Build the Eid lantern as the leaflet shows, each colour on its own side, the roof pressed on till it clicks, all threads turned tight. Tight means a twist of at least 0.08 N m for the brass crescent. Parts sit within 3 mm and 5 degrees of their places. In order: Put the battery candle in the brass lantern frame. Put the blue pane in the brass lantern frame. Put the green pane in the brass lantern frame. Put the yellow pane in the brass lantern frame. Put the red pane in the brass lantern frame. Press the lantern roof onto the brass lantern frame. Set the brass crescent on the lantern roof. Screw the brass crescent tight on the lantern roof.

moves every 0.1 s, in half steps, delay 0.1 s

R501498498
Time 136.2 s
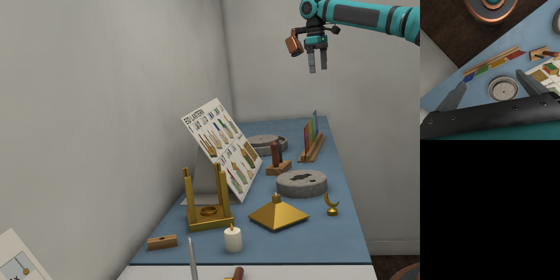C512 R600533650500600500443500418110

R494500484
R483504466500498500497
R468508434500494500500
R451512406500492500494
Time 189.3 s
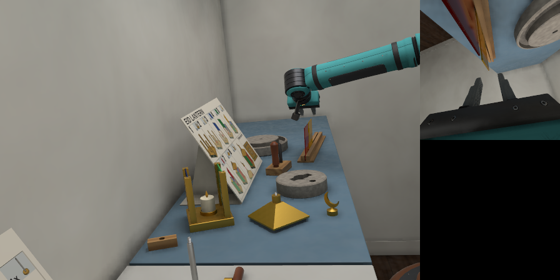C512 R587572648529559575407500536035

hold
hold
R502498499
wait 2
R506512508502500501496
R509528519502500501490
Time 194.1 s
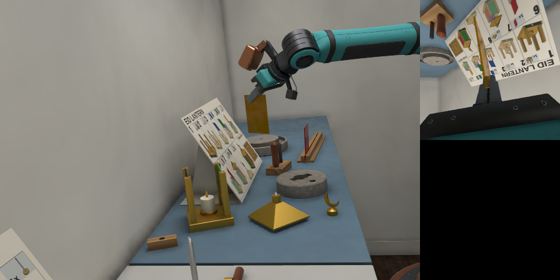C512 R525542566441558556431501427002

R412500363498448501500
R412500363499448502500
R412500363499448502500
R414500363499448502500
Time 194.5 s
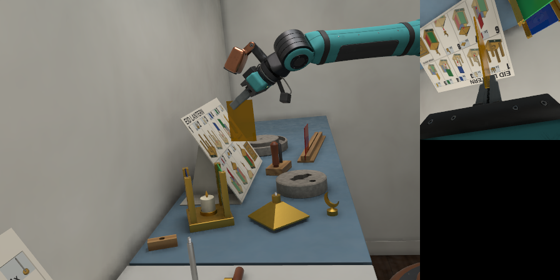C512 R509542542427559536457501410002

R416500364498448501500
R416500364498448501500
R416498364498448501500
R417500366498448501500
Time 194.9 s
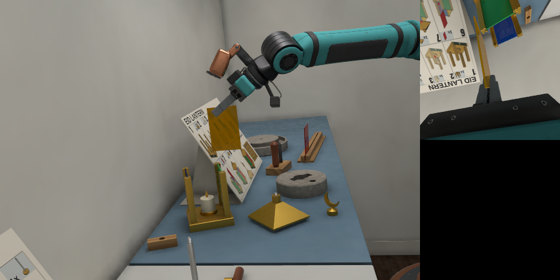C512 R495542521420559514483501401002

R424506377499452502500
R438516394499458502500
R458526425499472502500
R475534457498482501500
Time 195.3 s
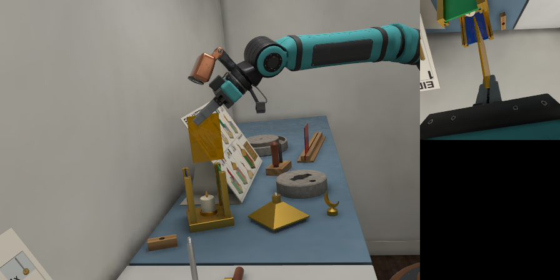C512 R485543503419559496505501400002

R491526483
R497516495
hold
hold
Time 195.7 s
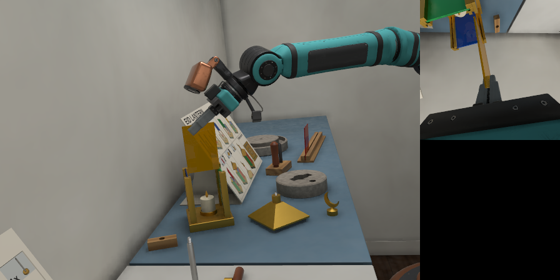C512 R481548498419558489513500401002

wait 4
R506496502
hold
hold
R504498501
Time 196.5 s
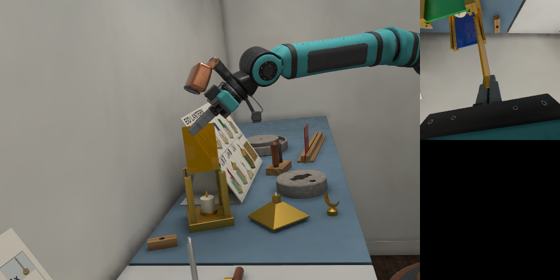C512 R481548498419558489513500401002

R504504501
R504508501
R504512501
R504512501
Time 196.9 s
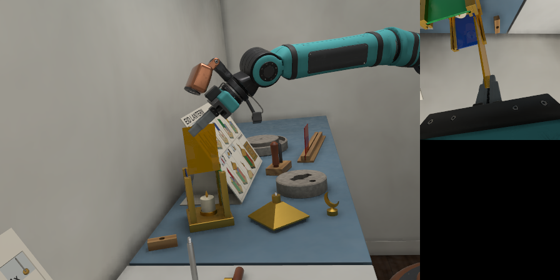C512 R481549498419558489513500401002

R504510501
hold
hold
hold
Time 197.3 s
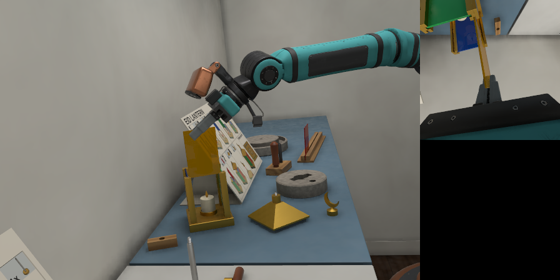C512 R482551498419558489513500401002

R502518501
R502544501
R502574501
R504594501
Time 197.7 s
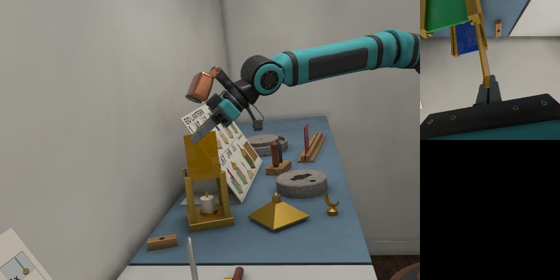C512 R481555498419558489513500401002

R504604501
R504604501
R504588501
R504570501
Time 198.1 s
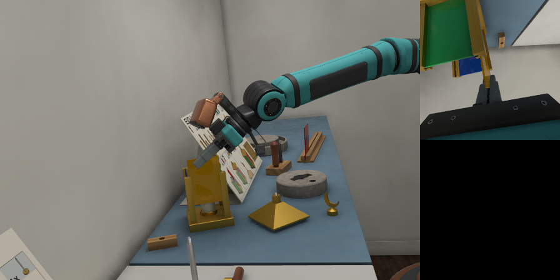C512 R481571498419558489513500401002

R504548501
R504532501
hold
hold
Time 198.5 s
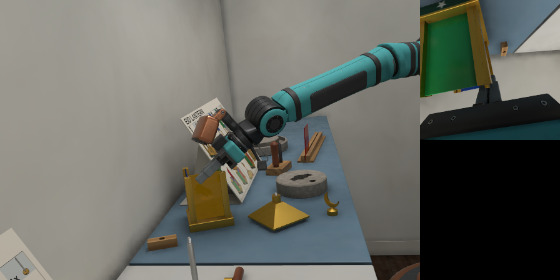C512 R481580498419558489513500401002

hold
hold
R502498501500500500524
hold
hold
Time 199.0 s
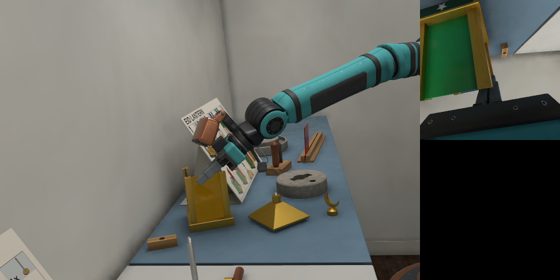C512 R482580498420558489513500401008

hold
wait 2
R504472499
R506446502
R511412512500506500500
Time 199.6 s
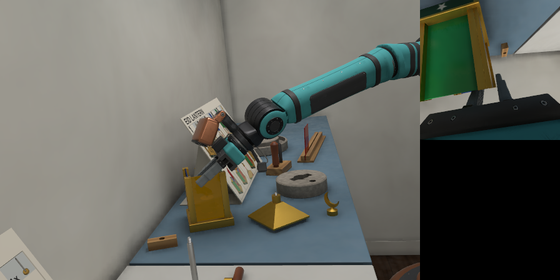C512 R481580498420559489513500401026

R521396527500512500500
R538414555500526500500
R557446582500538500500
R570474600502546501500
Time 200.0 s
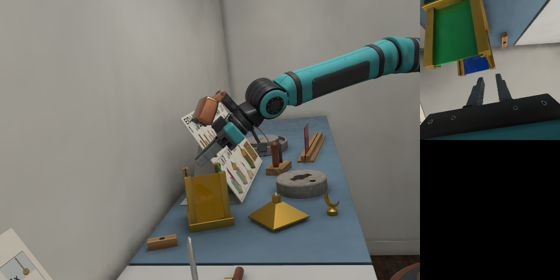C512 R483568500419559492509500400026

R576490608502550501503
R579494611502552501500
R579496611500552500500
R581496612500554500500
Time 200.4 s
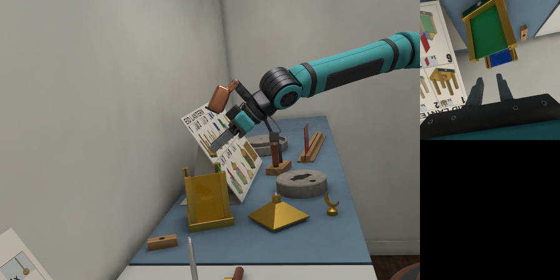C512 R493564515420559511486500401029

R582498610502554501500
R582498610502554501500
R584498609502552501500
R584498609500552500500
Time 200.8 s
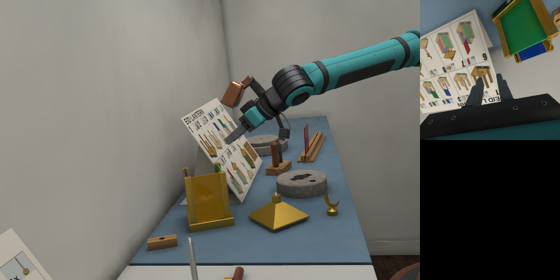C512 R506563535427558536456500410029

R586498609501552498503
R584498609501554498500
R586498609502554499500
R585498607502554499500
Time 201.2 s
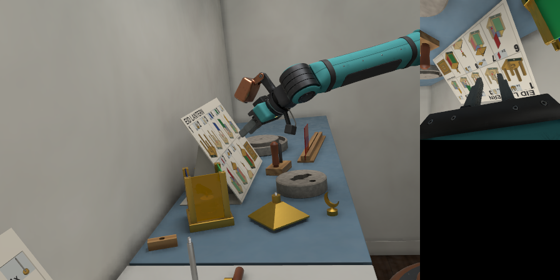C512 R518563550438559552436499423032

R587498607502554501500
R587498606502552501500
R587500606501552498500
R588500604501552498500
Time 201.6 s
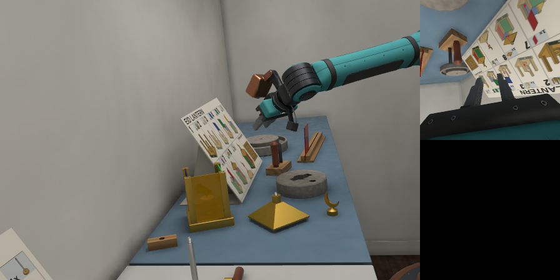C512 R532563569457558569415499448032

R588498604501554498500
R590498604501554498500
R590498602502554499503
R589498602502552499500
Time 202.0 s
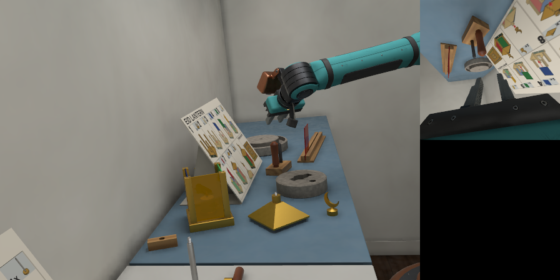C512 R544563583475559577405500470032

R589498600502552501500
R587498599500552500500
R589500600500552500500
R587502599501552498500
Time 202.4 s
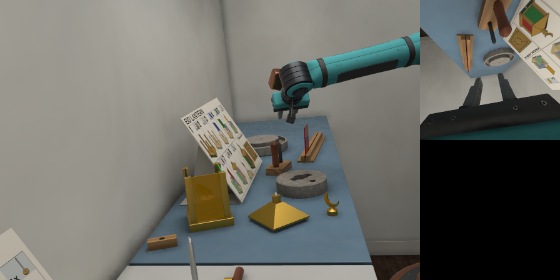C512 R559563601500558581400499501035

R588506597501552498500
R577522590501544498500
R564538580501534498500
R546546562
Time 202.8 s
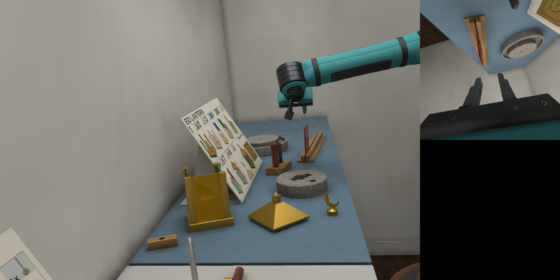C512 R572564617522559578404500528035

R529544542501510498500
R516528524
hold
R503504503
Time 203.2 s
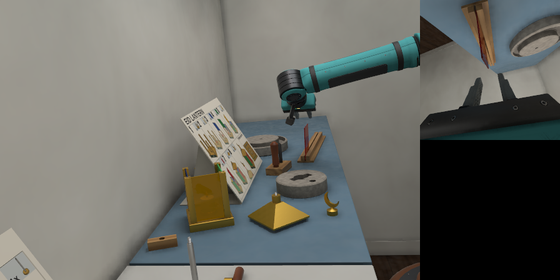C512 R577570624529558576407500536035

hold
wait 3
R501500498
hold
hold
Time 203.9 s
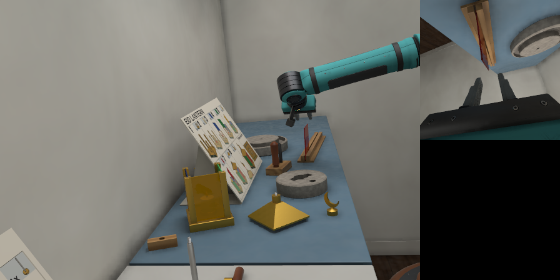C512 R578572625530558576407500536035

R506512508500500500496
R509528519500500500490
R514546529
R515558534
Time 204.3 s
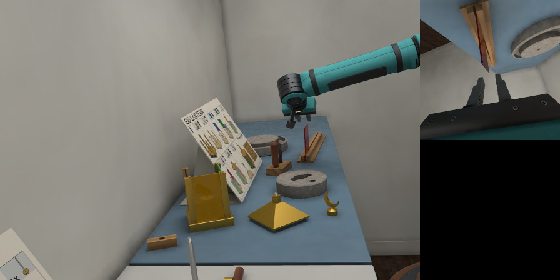C512 R578574627530558576407501536025

R513554525
R508544515
R505528506
hold
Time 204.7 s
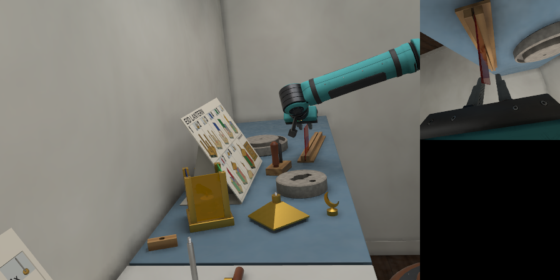C512 R580583631530558576407501536025

hold
R502500501499500502475
hold
hold
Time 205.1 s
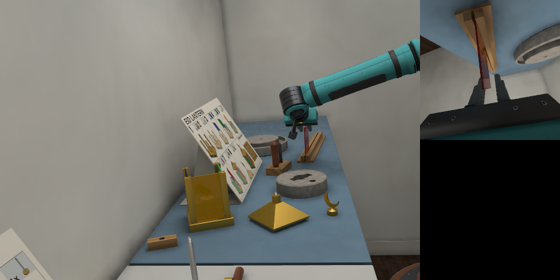C512 R580584631530558576407500536010

hold
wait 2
R502478499
R502454499
R502418499
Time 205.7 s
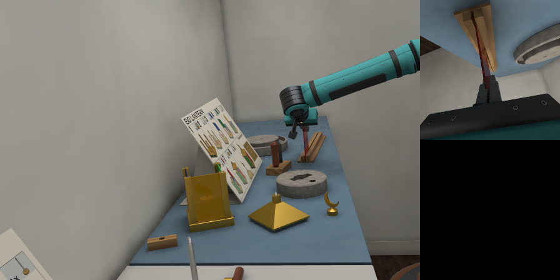C512 R580584631529559576407500536002

R501390498
R501366498
R499352496
R493350483502492499500
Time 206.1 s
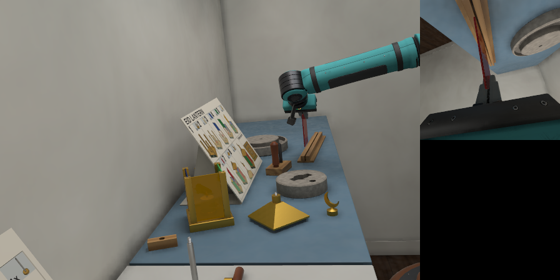C512 R579569631529559575407500536002

R481356465502484499500
R462382439502470499500
R446412415502460501500
R434446399500452500500
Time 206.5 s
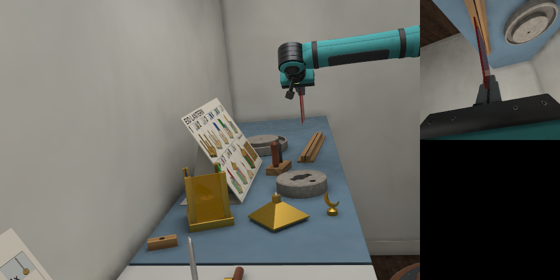C512 R578549628526558577405500532002

R430468391500448500500
R429480389500446500500
R430486387499446502500
R430488387499446502500
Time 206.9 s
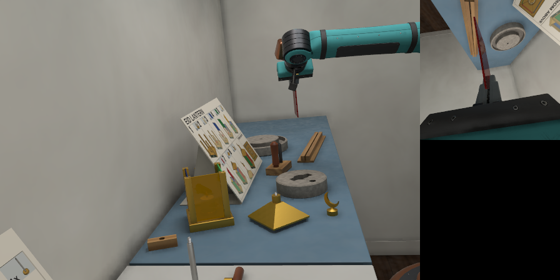C512 R566540611504558581400501504002

R428490384499446502500
R426490384499444502500
R427490382498444501500
R429490381498444501500
